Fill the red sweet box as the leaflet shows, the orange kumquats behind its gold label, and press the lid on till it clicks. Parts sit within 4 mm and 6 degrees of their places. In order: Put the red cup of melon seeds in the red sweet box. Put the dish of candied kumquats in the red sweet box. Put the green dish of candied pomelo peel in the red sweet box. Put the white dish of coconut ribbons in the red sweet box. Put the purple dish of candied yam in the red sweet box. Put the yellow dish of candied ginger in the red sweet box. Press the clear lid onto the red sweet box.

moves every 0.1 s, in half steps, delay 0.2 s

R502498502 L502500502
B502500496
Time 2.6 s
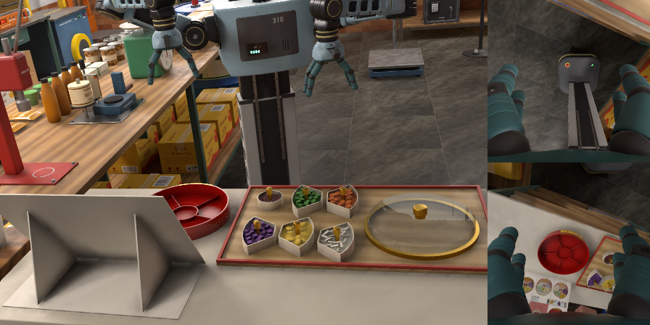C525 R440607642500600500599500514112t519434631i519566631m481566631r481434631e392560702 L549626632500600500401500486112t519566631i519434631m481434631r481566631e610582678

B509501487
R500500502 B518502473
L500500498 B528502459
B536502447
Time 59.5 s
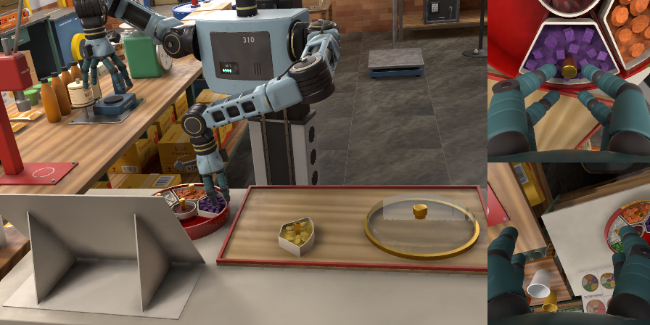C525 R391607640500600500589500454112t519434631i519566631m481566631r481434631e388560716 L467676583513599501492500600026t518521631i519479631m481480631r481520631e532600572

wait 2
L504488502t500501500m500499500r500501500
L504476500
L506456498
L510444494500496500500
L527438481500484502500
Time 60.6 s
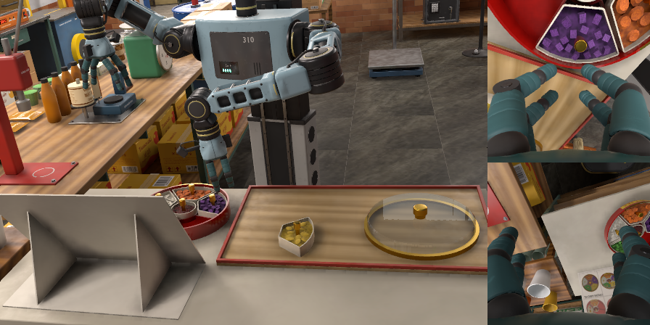C525 R391607640500600500589500454112t519434631i519566631m481566631r481434631e388560716 L472664579512599502481500598027t518522631i519479631m481479631r481522631e539595570

L624496398500424502500e620494514
L626498397500422500500e607492520
L626500399500422498500
L622506400500426498500
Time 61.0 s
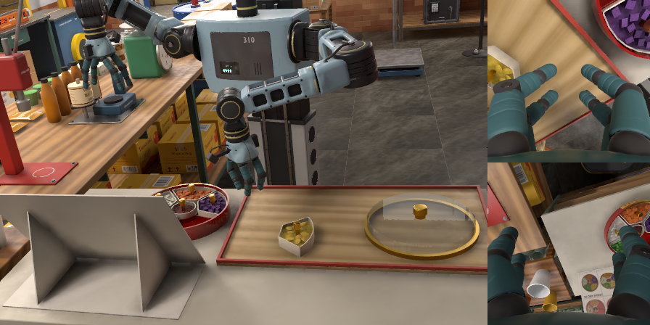C525 R392607640500600500589500454112t519434631i519566631m481566631r481434631e388560717 L490662563508599506444499583027t518522631i519479631m481479631r481522631e558593571

L613516408502430498500
L593528425502444498500
L568540444500458496500
L539542467500476498500
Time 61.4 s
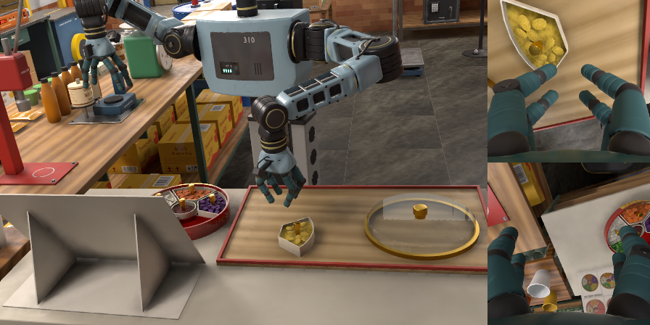C525 R392607640500600500589500454112t519434631i519566631m481566631r481434631e388560717 L510663546505599510414499551027t518522631i519479631m481479631r481522631e573593575

L519536487
L506522496
L502510502
hold
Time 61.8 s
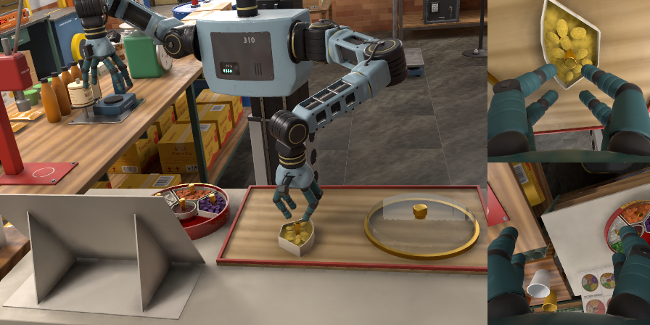C525 R392607640500600500589500454112t519434631i519566631m481566631r481434631e388560716 L517670541504599512408499538027t518522631i519479631m481479631r481522631e576596576

hold
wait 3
L498498502
hold
hold
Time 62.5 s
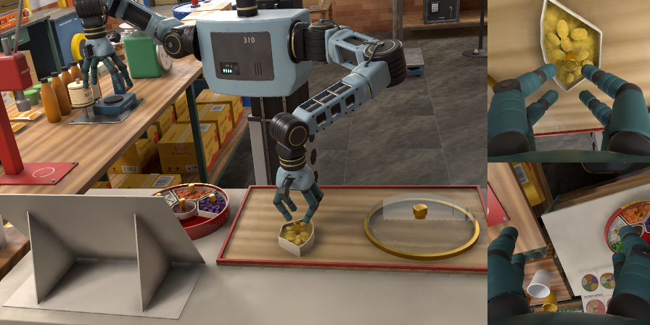C525 R392607640500600500589500454112t519434631i519566631m481566631r481434631e388560716 L517671541504599511408499539027t518522631i519479631m481479631r481522631e576597576

hold
hold
L500508502t500495500i500505500m500505500r500495500
L500518502
L502524502t500495500i500505500r500495500
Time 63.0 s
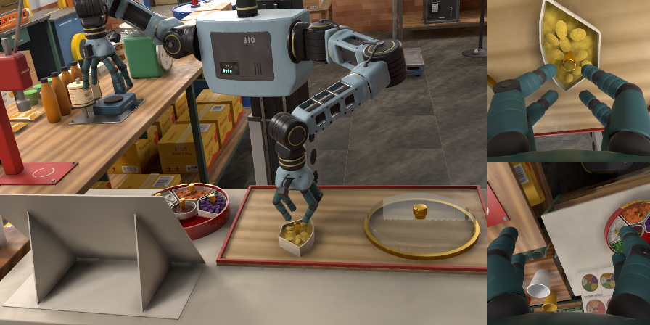C525 R392607640500600500589500454112t519434631i519566631m481566631r481434631e388560716 L517671541504599511408499539027t518522631i519479631m481479631r481522631e576597576

L502522502t500495500i500506500m500505500r500495500
L502516502t500495500i500505500m500505500r500495500
Lt500499500i500505500m500505500r500495500
Li500500499m500505500r500495500
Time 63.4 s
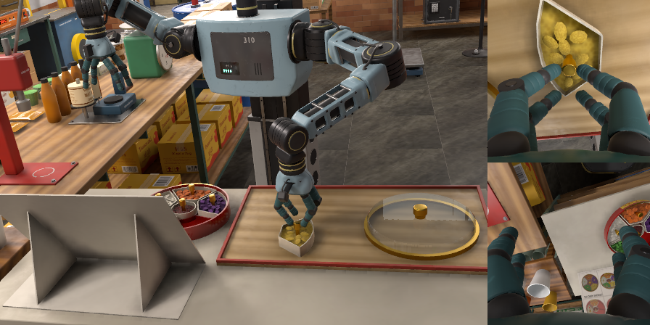C525 R392607640500600500589500454112t519434631i519566631m481566631r481434631e388560716 L516674541504599512408499539016t518516631i519484631m481483631r481516631e575598576

Li500500499m500505500r500495500
Lm500505500r500495500
Lm500505500r500495500
Lm500505500r500495500
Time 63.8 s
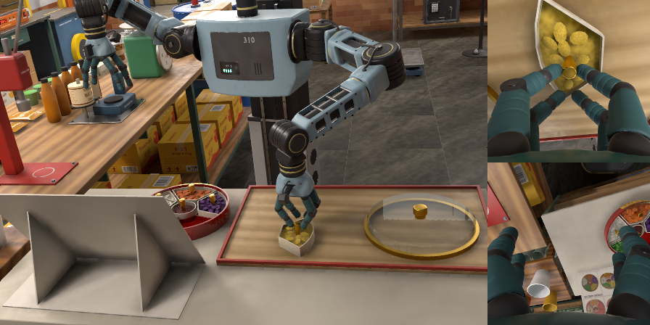C525 R392607640500600500589500454112t519434631i519566631m481566631r481434631e388560716 L517675541504599511408499539015t518516631i519485631m481489631r481511631e575598576

Lt500493497i500509497m500508496r500492496
Lt500481491i500528486m500525484r500475484
Lt500471483i500541471m500538468r500462468
L500494502t500469480i500543465m500540463r500460463
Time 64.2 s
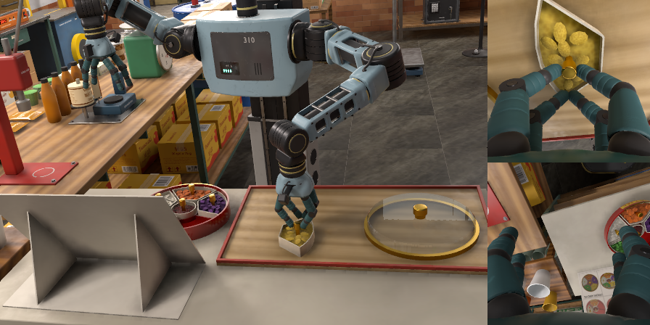C525 R392607640500600500589500454112t519434631i519566631m481566631r481434631e388560716 L517675541504599511408499539013t518514631i519486631m481494631r481506631e575598576

L500486502t500470481m500539464r500461464
L500472502
L502462502
L502456502i500543465
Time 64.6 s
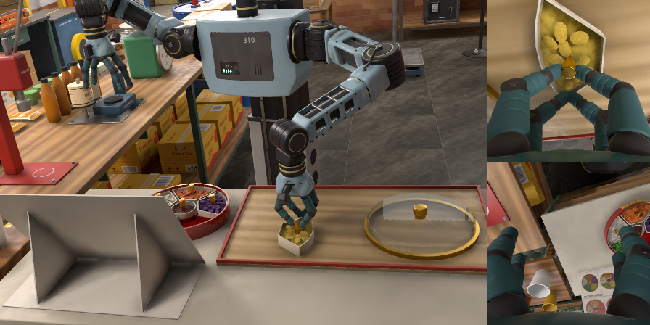C525 R392607640500600500589500454112t519434631i519566631m481566631r481434631e388560716 L516674541504599511408499539009t518512629i519487630m481495630r481505630e575598576

L500456502
L500468502
hold
L502494502500500498500
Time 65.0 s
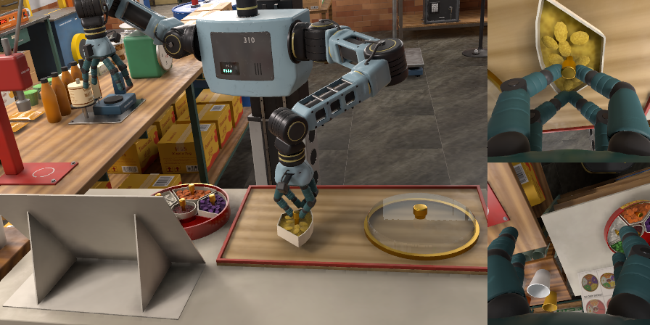C525 R392607640500600500589500454112t519434631i519566631m481566631r481434631e388560716 L516667541504599511408499539009t518512629i519487630m481495630r481505630e577596576

hold
hold
hold
L502492502
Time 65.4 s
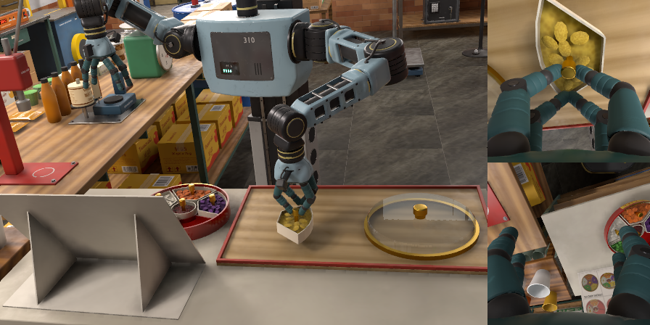C525 R392607640500600500589500454112t519434631i519566631m481566631r481434631e388560716 L517666541505599511408500539009t518512629i519487630m481495630r481505630e577595576

L500482502
L498468502
L492460504500504500500
L472456513500512500500
L443458522500524500500t500471483e463482485
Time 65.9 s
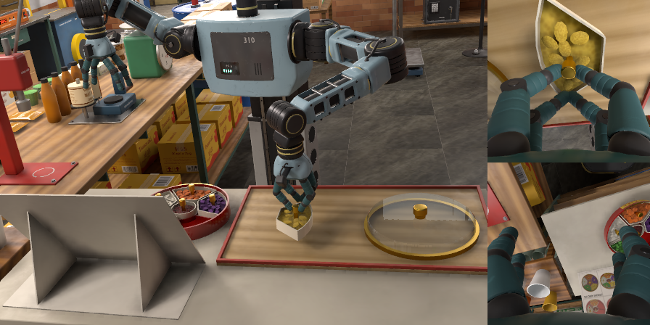C525 R392607640500600500589500454112t519434631i519566631m481566631r481434631e388560716 L516663541505599511408500539009t518512629i519487630m481495630r481505630e577595576

L407468537500538500500e431482473
L376480545500550500500e409486471
L356490553500558500500e383492470
L348496556500564500500
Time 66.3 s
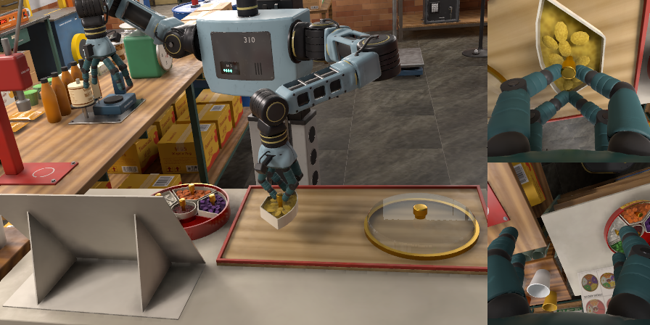C525 R392607640500600500589500454112t519434631i519566631m481566631r481434631e388560716 L506657545507599511415500552009t518512629i519487630m481495630r481505630e572592574

L346498560500564502500
L348500560500564502500
L352506559500562502500
L362514553500558502500
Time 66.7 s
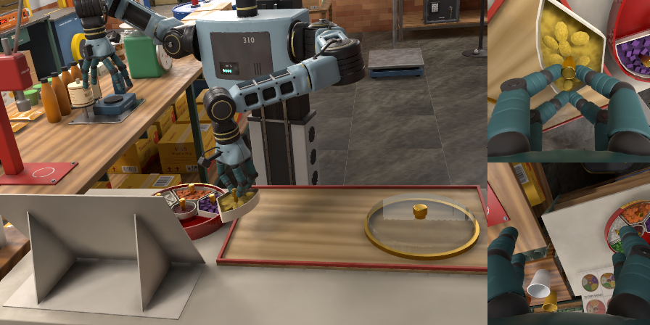C525 R392607640500600500589500454112t519434631i519566631m481566631r481434631e388560716 L480656554511599508439500579009t518512629i519487630m481495630r481505630e551591570

L388530544500546502500
L421542531498534504500
L455544518498520504500
L482538507t501472483i500543464
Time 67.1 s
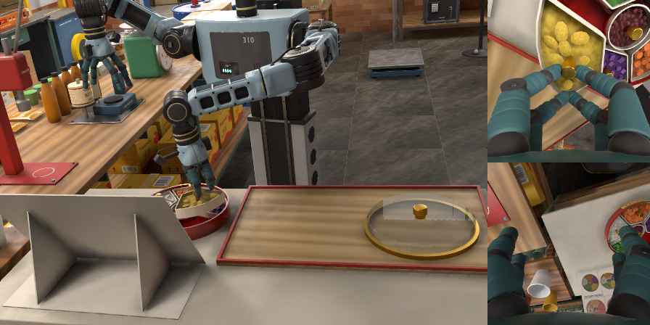C525 R391607640500600500589500454112t519434631i519566631m481566631r481434631e388560716 L458659562513599505467500594009t518512629i519487630m481495630r481505630e528593573

L498524502
hold
L502502502500500500500
L502500502500500500500
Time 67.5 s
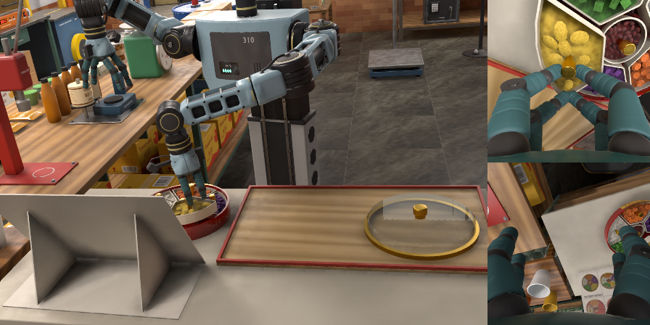C525 R392607640500600500589500454112t519434631i519566631m481566631r481434631e388560717 L454665563512599503473500596009t519512629i519487630m481495630r481505630e522597575

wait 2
L504498500
hold
L506498498
hold
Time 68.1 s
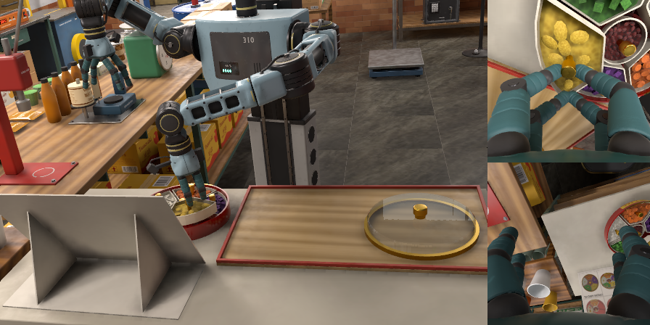C525 R391607640500600500589500454112t519434631i519566631m481566631r481434631e388560717 L454666563512599503473500596009t519512629i519487630m481495630r481505630e522597575

L506498500
hold
hold
hold
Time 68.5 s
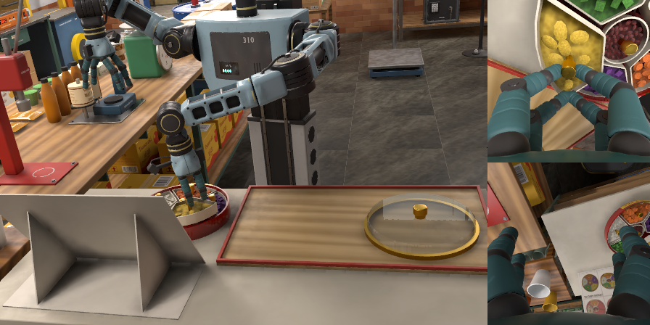C525 R391607640500600500589500454112t519434631i519566631m481566631r481434631e388560717 L454666563512599503473500596009t519512629i519487630m481495630r481505630e522597575

L504504500
L504510502500502500500
L504522502
L504532502t499472484i500543463
L504538500
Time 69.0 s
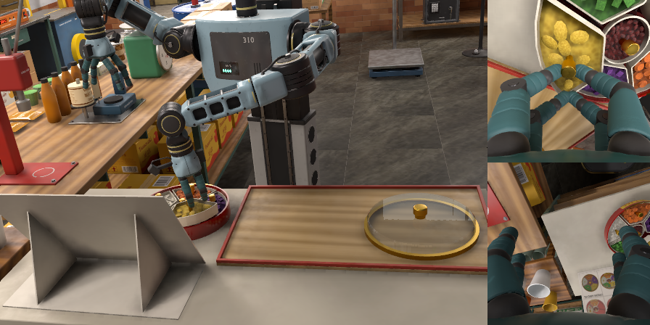C525 R391607640500600500589500454112t519434631i519566631m481566631r481434631e388560717 L454667563512599503474500596009t519512629i519487630m481495630r481505630e522598575

L502540500t500478489i500536475m500532476r500468476
L502534500t501492497i500514494m500512494r500488494
L502526502t501501500i500499500m500499500r500501500
L502514502t500503500i500497500m500497500r500503500
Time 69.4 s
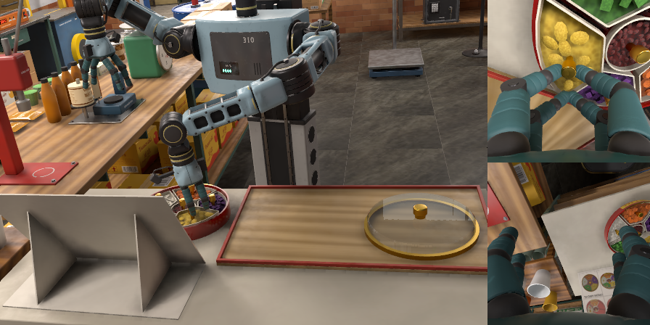C525 R391607640500600500589500454112t519434631i519566631m481566631r481434631e388560717 L454673563513599503474500597009t518513630i519487630m481495630r481505630e521600575

L504508502t500504500i500495500m500495500r500505500
Lt500508500i500492500m500488500r500512500
Lt500508501m500488501r500512501
Lt500503501i500497501m500490501r500510501
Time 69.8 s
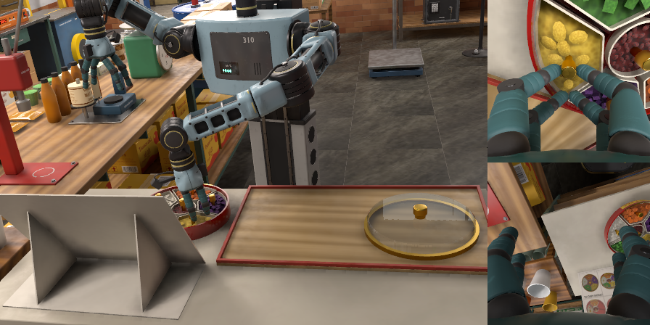C525 R391607640500600500589500454112t519434631i519566631m481566631r481434631e388560717 L454676563512599503474500597017t519517630i519483631m481491630r481509630e521602575

hold
Li500501500m500497500r500503500
hold
L502492500t500508500i500492500m500491500r500509500
L502482500i500492500
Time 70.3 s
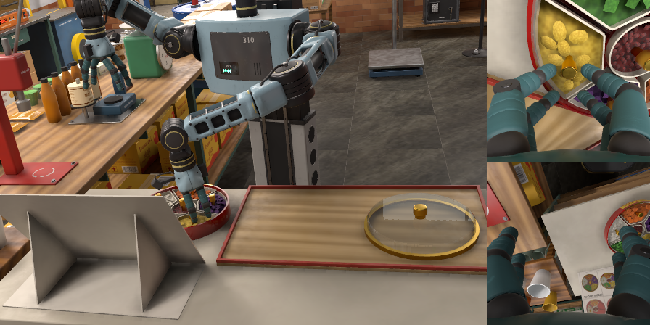C525 R391607640500600500589500454112t519434631i519566631m481566631r481434631e388560716 L454676563512599503474500597026t519521631i519479631m481480631r481520631e521602575

L504466500
L506450500500498500500
L522438499498492500500
L546436494498480502500
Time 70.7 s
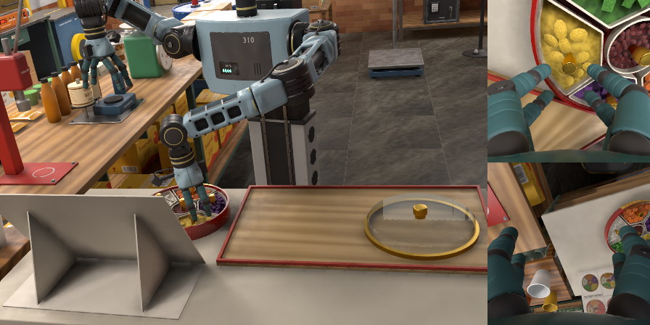C525 R391607640500600500589500454112t519434631i519566631m481566631r481434631e388560717 L455673563512599503474500597041t519529631i519472631m481472631r481528631e521601575

L581448487498464502500
L615464478496446504500e619472472
L641480473496432504500e641476483
L657492472496426504500
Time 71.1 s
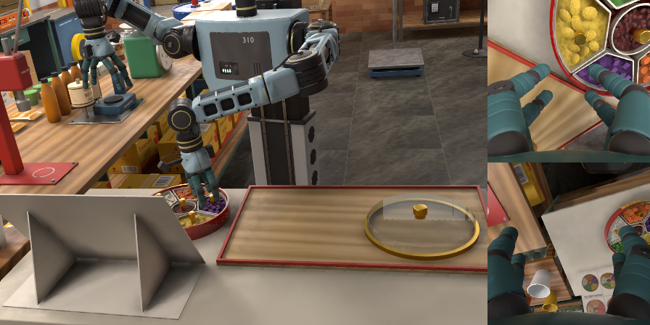C525 R391607640500600500589500454112t519434631i519566631m481566631r481434631e388560717 L462663562510599503461501592042t519529631i519471631m481471631r481529631e530596572

L663498472498422504500
L663500472498422504500
L663500470500422502500
L663500470500422502500
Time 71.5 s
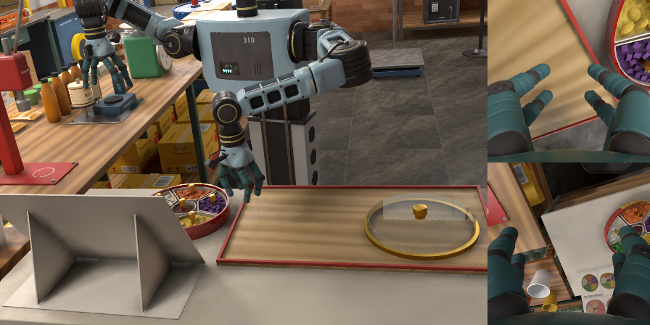C525 R392607640500600500589500454112t519434631i519566631m481566631r481434631e388560717 L488662557506600503427502568042t519529631i519471631m481471631r481529631e555593570

L663500470502422502500
L663502470502420502500
L665502472502420502500
L665502472502420500500
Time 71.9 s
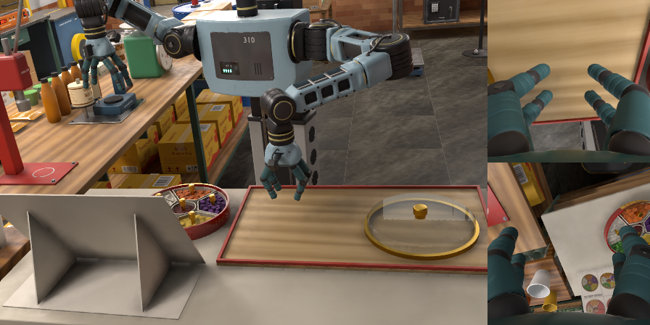C525 R392607640500600500589500454112t519434631i519566631m481566631r481434631e388560717 L515662551501600505404500529042t519529631i519471631m481471631r481529631e580593578

L663500472504422500500
L663500470504422500500
L663500470504422500500
L663500470506422500500
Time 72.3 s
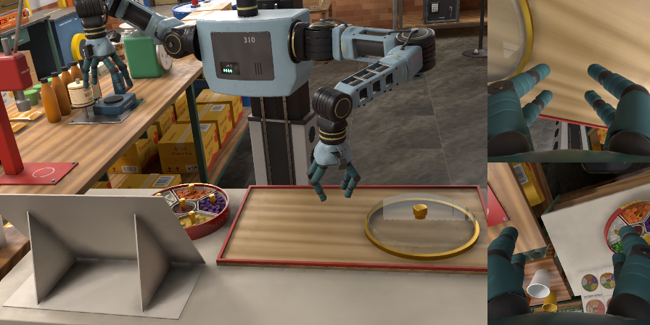C525 R392607640500600500589500454112t519434631i519566631m481566631r481434631e388560716 L542662546497600506401498484042t519529631i519471631m481471631r481529631e598595592

L659504472506424500500
L655508474506426500500
L633516479506436500500
L605526484504450500500
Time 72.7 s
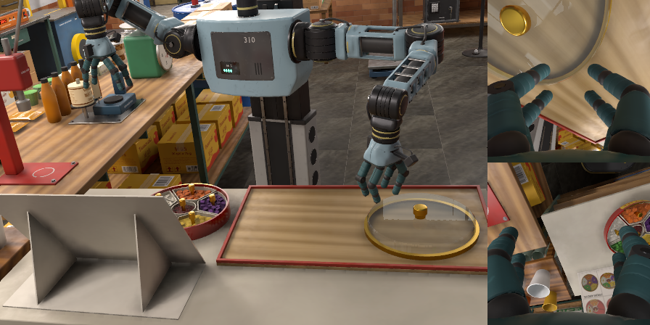C525 R392607640500600500589500454112t519434631i519566631m481566631r481434631e388560716 L568662541492599507418498442042t519529631i519471631m481471631r481529631e606596604

L568532489502468498500
L538532495
L516522499500494498500
L504512502
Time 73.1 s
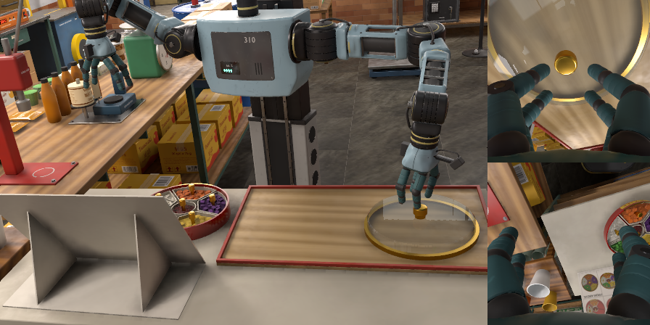C525 R392607640500600500589500454112t519434631i519566631m481566631r481434631e388560716 L585666538490599508437500422042t519529631i519471631m481471631r481529631e608596607

L500504502
hold
L500498502
hold
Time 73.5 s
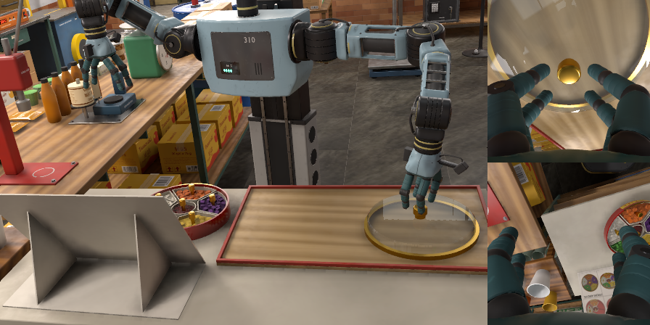C525 R392607640500600500589500454112t519434631i519566631m481566631r481434631e388560716 L586669538490599507438500421042t519529631i519471631m481471631r481529631e608596606

hold
hold
L498498504
L496498504
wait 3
L494498506
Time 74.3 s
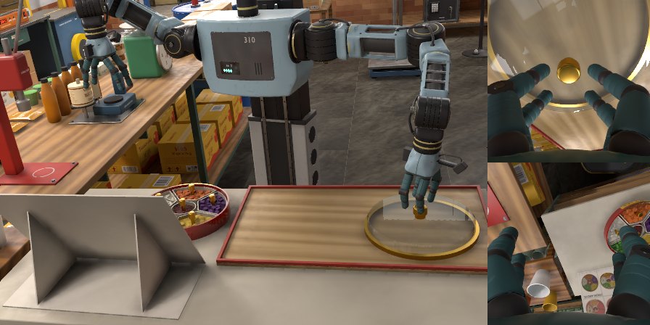C525 R392607640500600500589500454112t519434631i519566631m481566631r481434631e388560716 L586669538490599507438500421042t519529631i519471631m481471631r481529631e608596606

L490498510
L485500513
L487502514t500495500i500505500m500505500r500495500
L490510510
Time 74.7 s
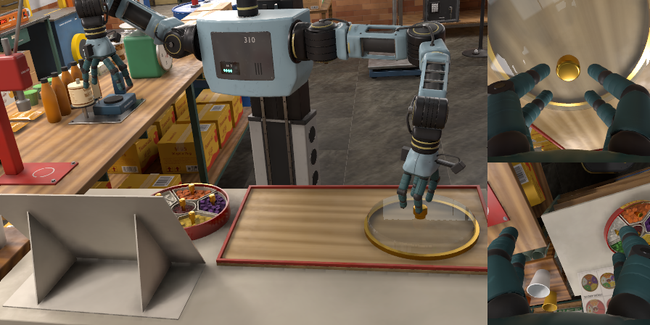C525 R392607640500600500589500454112t519434631i519566631m481566631r481434631e388560716 L585669539490599507438500421042t519529631i519471631m481471631r481529631e608596607

L494518506t500495500i500505500m500505500r500495500
L498524504t500495500i500506500m500505500r500495500
L500524504t500495500i500505500m500505500r500495500
L500516504t500495500i500505500m500505500r500495500
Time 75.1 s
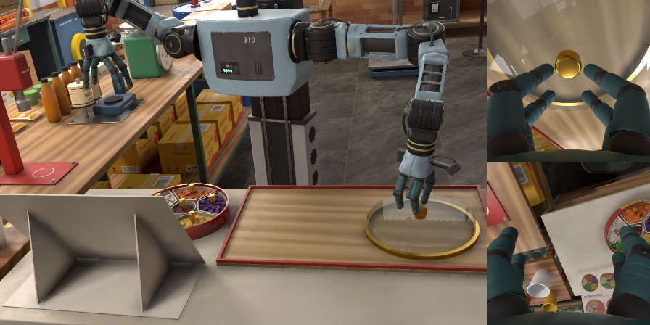C525 R392607640500600500589500454112t519434631i519566631m481566631r481434631e388560716 L583671540490599507438500421032t519524631i519476631m481476631r481524631e608596607

L500508502t499500500i500500499m500505500r500495500
L500504502m500505500r500495500
Lm500505500r500495500
Lm500505500r500495500
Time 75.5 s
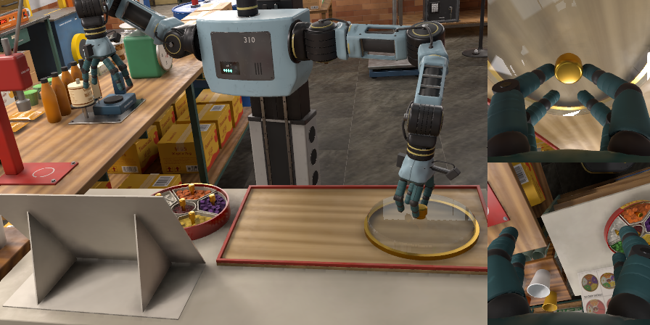C525 R392607640500600500589500454112t519434631i519566631m481566631r481434631e388560716 L583673540490599507438500421029t518522631i519477631m481481631r481519631e608596607

Lt501499500i500499500m500505500r500495500
Lm500505500r500495500
Lm500505500r500495500
Lm500505500r500495500
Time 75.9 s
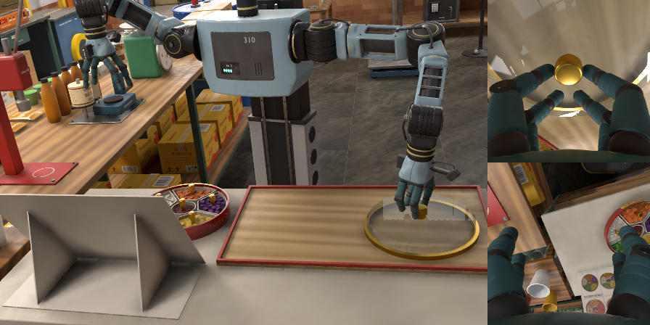C525 R392607640500600500589500454112t519434631i519566631m481566631r481434631e388560716 L583674540490599507438500421030t518522631i519476631m481487631r481513631e608596606

Lm500505500r500495500
Lm500505500r500495500
Lt500493498i500509498m500508496r500491496
Lt500480492i500528489m500525484r500475484
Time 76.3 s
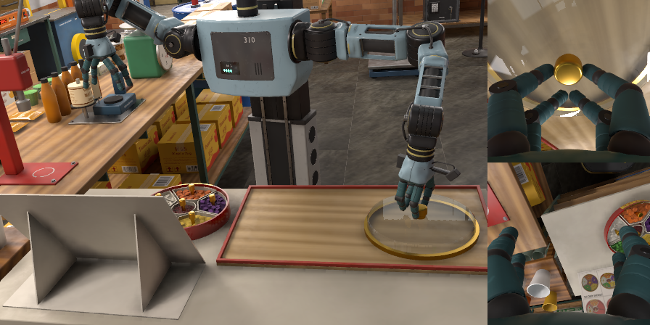C525 R392607640500600500589500454112t519434631i519566631m481566631r481434631e388560716 L583674540490599507438500421030t519522631i519476631m481492631r481508631e608596606

Lt500470484i500542475m500538468r500462468
L500498502t500468482i500545470m500540464r500460463
Li500545470
L500492502
L500486502
L500472502i500545469
L498460502
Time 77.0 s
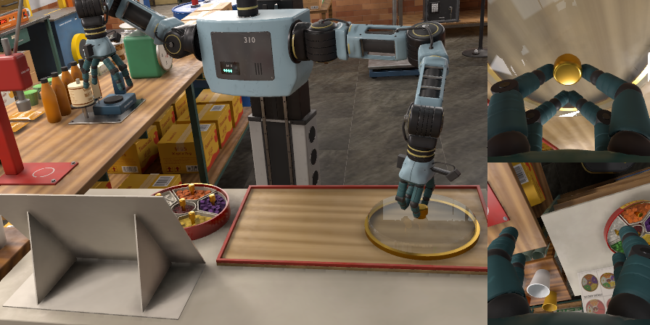C525 R392607640500600500589500454112t519434631i519566631m481566631r481434631e388560716 L583674540490599508438500421024t519519630i519478630m481495630r481504630e608596606

L498454504
L500456504
L500468502
hold
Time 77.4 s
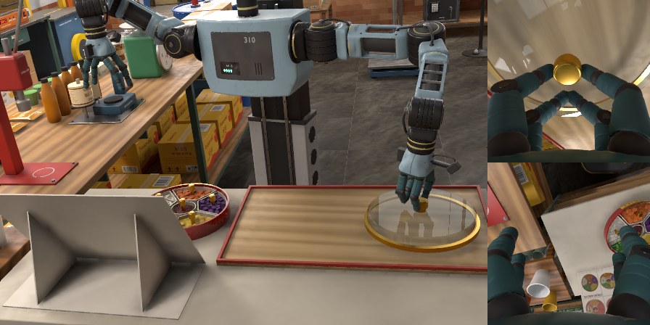C525 R392607640500600500589500454112t519434631i519566631m481566631r481434631e388560716 L583669540490599507438500421024t519518630i519478630m481495630r481504630e609596608

hold
hold
hold
hold
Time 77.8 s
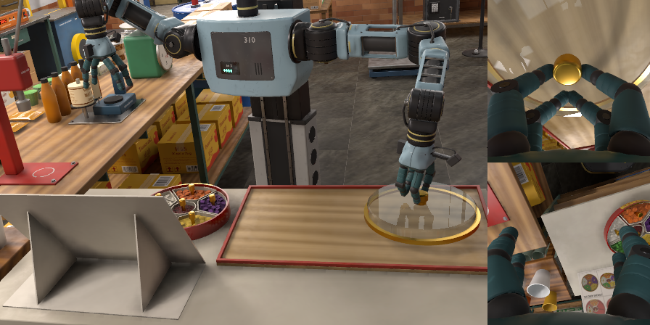C525 R392607640500600500589500454112t519434631i519566631m481566631r481434631e388560716 L583665540490599507438500421024t519518630i519478630m481495630r481504630e609595608

L500490504
L500480504
L498466504
L490458506
L468454511
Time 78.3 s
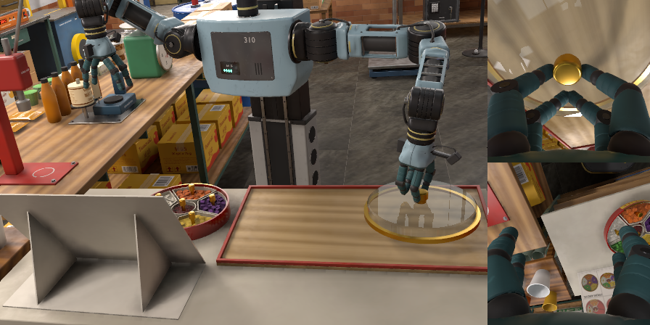C525 R392607640500600500589500454112t519434631i519566631m481566631r481434631e388560716 L583663540490599508438500421024t519518630i519478630m481495630r481504630e609595609

L441458520
L405468531
L374480539
L352490547
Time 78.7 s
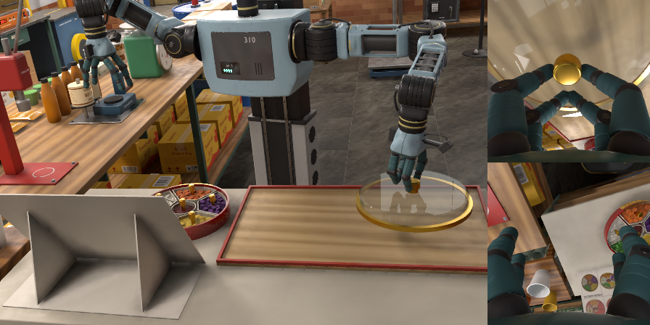C525 R392607640500600500589500454112t519434631i519566631m481566631r481434631e388560716 L577656542490599507438500421024t519518630i519478630m481495630r481504630e609595609

L342494550
L338496552
L338498552t499470484i500546468
L338498552e445502422
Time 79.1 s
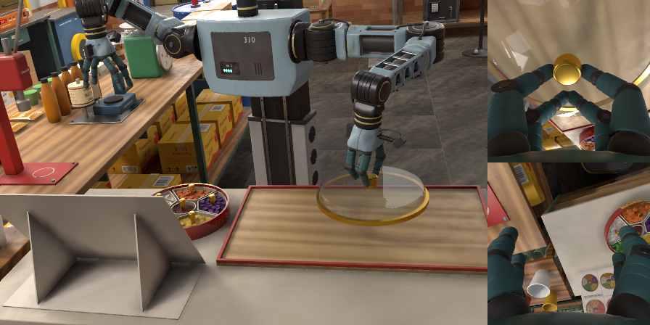C525 R392607640500600500589500454112t519434631i519566631m481566631r481434631e388560716 L553655549491599507438500421024t519518630i519478630m481495630r481504630e607595605

L338498552e431500415
L338498552e417496411
L338498552
L338498552
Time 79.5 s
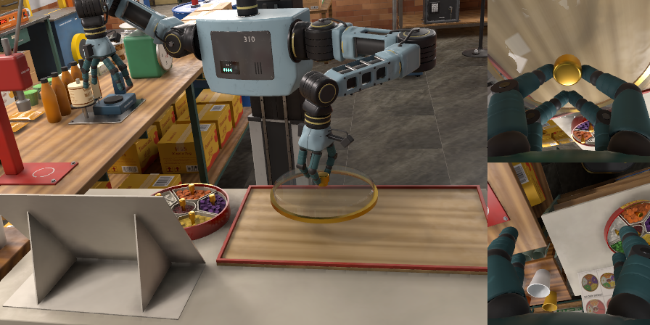C525 R392607640500600500589500454112t519434631i519566631m481566631r481434631e388560716 L525655557491599507438500421024t518518630i519478630m481495630r481504630e599595593

L338498552
L338498552
L338498552e356496443
L338498552
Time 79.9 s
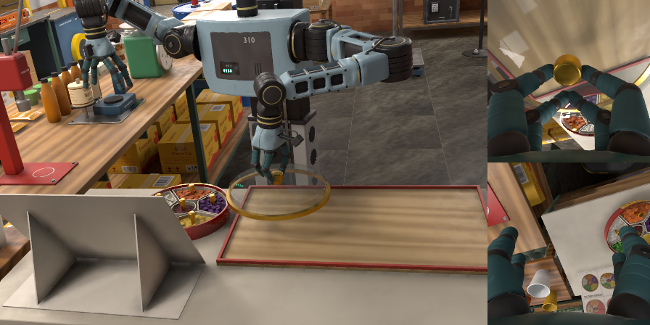C525 R392607640500600500589500454112t519434631i519566631m481566631r481434631e388560716 L498655565491599507438501421024t518518630i519478630m481495630r481504630e581595579

L338498550
L338498550
L340498550
L344502550
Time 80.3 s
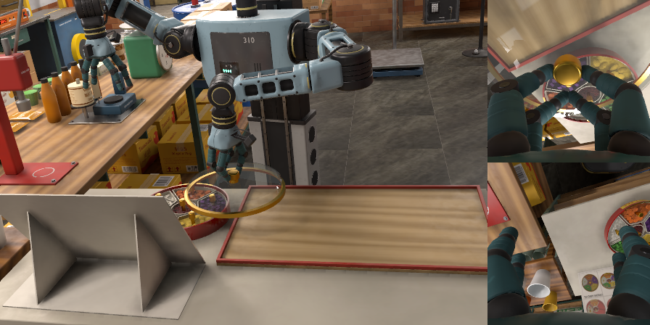C525 R392607640500600500589500454112t519434631i519566631m481566631r481434631e388560716 L471655573492599508438501421024t518518630i519478630m481495630r481504630e556595570

L356510547
L385522538
L417532529
L453536516
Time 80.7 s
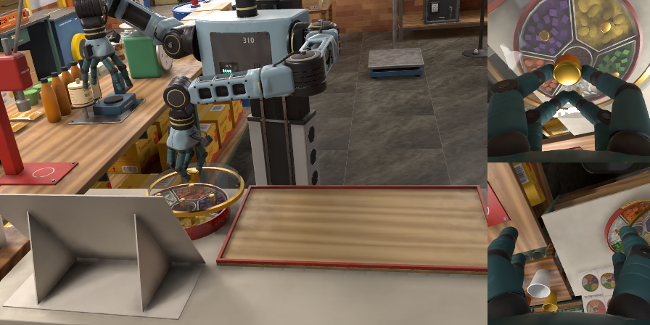C525 R391607640500600500589500454112t519434631i519566631m481566631r481434631e388560716 L445656581492599508438501421024t518518630i519478630m481495630r481504630e529596572

L480530507
L494520502
hold
Lt501471485i499546467
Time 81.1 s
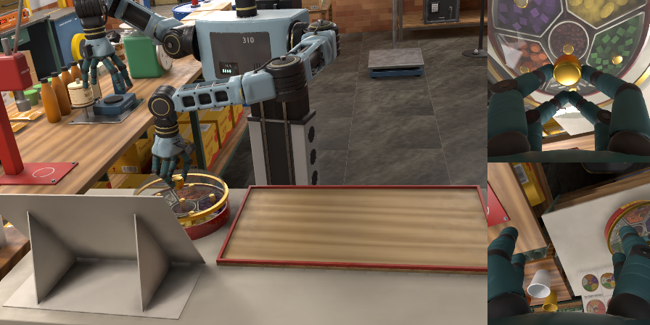C525 R391607640500600500589500454112t519434631i519566631m481566631r481434631e388560716 L437662584491599508438501421024t518518630i519478630m481495630r481504630e518599576

hold
hold
hold
hold
